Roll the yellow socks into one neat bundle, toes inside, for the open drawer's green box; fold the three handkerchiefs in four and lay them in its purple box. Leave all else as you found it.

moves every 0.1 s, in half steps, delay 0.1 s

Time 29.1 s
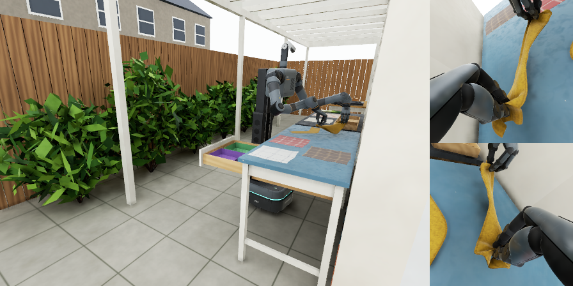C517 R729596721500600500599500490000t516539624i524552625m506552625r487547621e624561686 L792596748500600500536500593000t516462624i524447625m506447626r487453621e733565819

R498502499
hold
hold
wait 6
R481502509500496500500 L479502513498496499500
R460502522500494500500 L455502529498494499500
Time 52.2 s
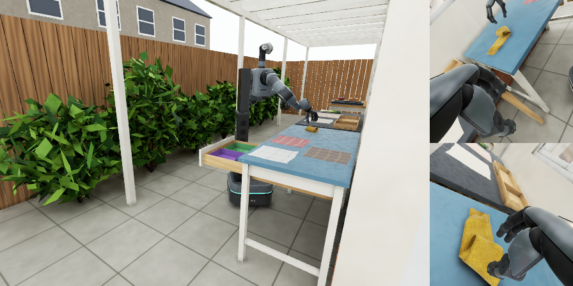C517 R726598761515599508585483549048t516515624i526578625m506579625r485579621e637533683 L699587890500600500454500589052t517487624i527419625m506419624r484419621e608565895

R498502499
hold
R498502499
hold
hold
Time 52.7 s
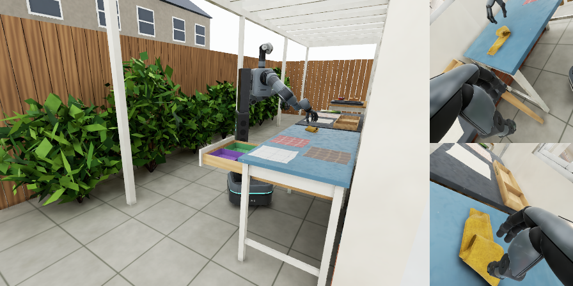C517 R725598761515599508585483549048t516515624i526578625m506579625r485579621e637532682 L699587890500600500454500589052t517487624i527419625m506419624r484419621e608565895

R502522496501506498500t500499500i500501500m500501500r500501500
R504546491502512496500
R502564490502514494500
R501572494502514494500r500501500
R499564497502514494500e472556534
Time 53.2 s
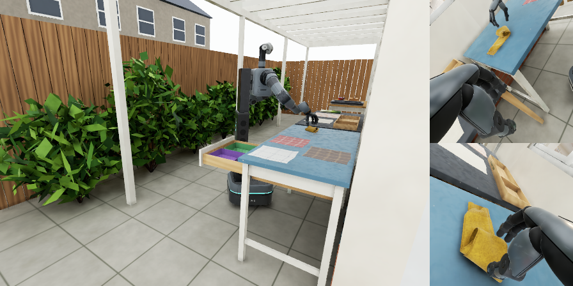C517 R726608760518598508589480541049t516514624i526579625m506580625r484579621e631544688 L699587890500600500454500589052t517487624i527419625m506419624r484419621e608565895

R498550499502514496500e476544531
R499536502
R499526502t500503500i500496500m500497500r500497500
R500518500t500505500i499494500m500495500r500495500
R501514498m500495500
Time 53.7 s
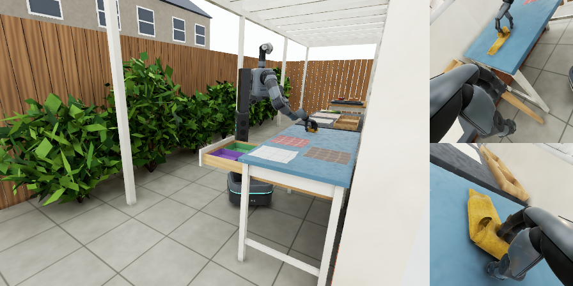C517 R726617760521597508591477534048t516514624i526578625m506578625r485579621e627551693 L699587890500600500454500589052t517487624i527419625m506419624r484419621e608565895

R503514499t501505500i499494499m500495500r500495500
R503514499t501505500i499493499m500495500r500495500
R502514501m500495500r500495500
Rt500504500m500495500r500496500
R499514497t500504500i500495500m500495500r500496500
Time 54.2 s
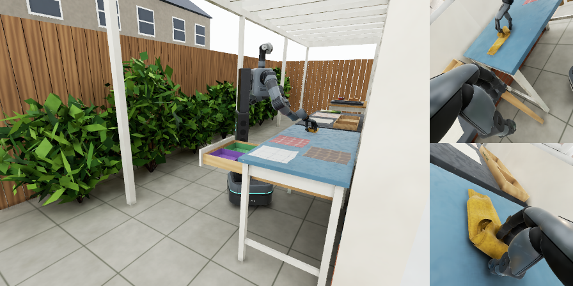C517 R727618760522597508591477534036t517520624i526573625m506573624r485571621e628552694 L699587890500600500454500589052t517487624i527419625m506419624r484419621e608565895

R499514497t500504500i500495500m500495500r500496500
R499514497t500504500m500499500r500496500
R499514497t500505500i499494500m500501500r500496500
R499516497t500505500i499494500m500501500r500496500
R499516497t500505500i499493499r500496500
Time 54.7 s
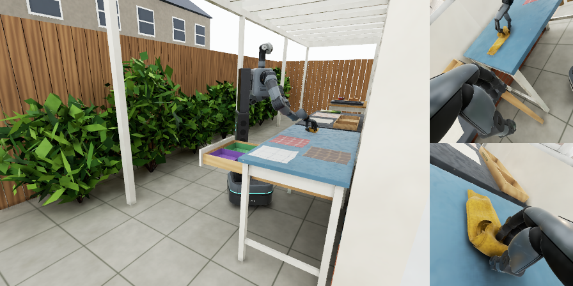C517 R728618760522597509591476534027t517527624i526570626m506571624r486565621e628552694 L699587890500600500454500589052t517487624i527419625m506419624r484419621e608565895

R501516498t500504500i500498499r500495500
Rt500505500r500495500
R501516498t500505500r500495500
R501516498t500506500i500499500r500495500
Rt500506500r501494500
